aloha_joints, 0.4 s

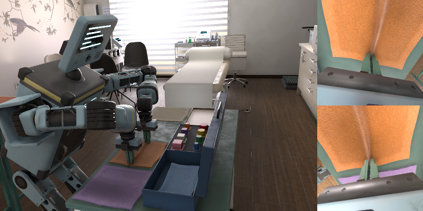R joints 129 9 -114 116 -90 66 17, 352 1 16, 0 0 -100, 100 -3 0, 4. L joints 123 53 -112 134 -101 75 -10, 362 214 16, -1 0 -100, -100 3 1, 5. Torso joints 374. Base. Camera 840 -1014 654, -29 90 -32, 95 29 -7
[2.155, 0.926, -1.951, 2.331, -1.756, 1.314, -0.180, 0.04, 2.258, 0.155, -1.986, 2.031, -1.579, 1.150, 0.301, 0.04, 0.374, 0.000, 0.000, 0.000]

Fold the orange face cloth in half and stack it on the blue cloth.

[2.168, 0.931, -1.939, 2.337, -1.735, 1.327, -0.183, 0.00, 2.270, 0.162, -1.974, 2.037, -1.562, 1.160, 0.297, 0.00, 0.374, 0.000, 0.000, 0.000]
